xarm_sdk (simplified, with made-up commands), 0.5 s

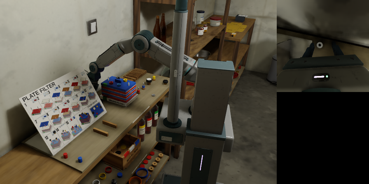R 182 710 47, 0 38 -93, 100 1 1, 60. Base. Camera -1087 77 833, 85 20 -48, 23 -97 0
arm.set_servo_cartesian([181.9, 709.6, 46.9, 179.6, -22.2, 90.6])
arm.set_gripper_position(467)
base.move(0.0, 0.0, 0.0)

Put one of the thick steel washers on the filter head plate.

arm.set_servo_cartesian([180.1, 711.3, 28.2, 180.4, -22.4, 90.3])
